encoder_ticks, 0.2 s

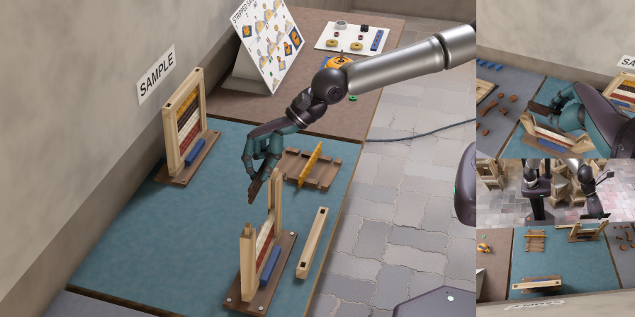R joints -54 29 -22 73 13 33 41, 565 445 1153, 0 51 -86, 100 0 0, 5, tips 16 37 124, 24 57 125, 6 56 125, -10 40 60, -20 38 55. Torso joints 668. Base. Camera 221 1467 1999, 29 -75 -60, -94 -34 -2
1437,2379,1802,2882,2198,2421,2519,5,16,37,124,24,57,125,6,56,125,-10,40,60,-20,38,55,668,0,0,2048

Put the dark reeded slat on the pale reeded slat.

1426,2402,1807,2891,2199,2388,2529,0,17,55,117,22,48,122,6,46,121,-10,40,59,-20,38,55,668,0,0,2048
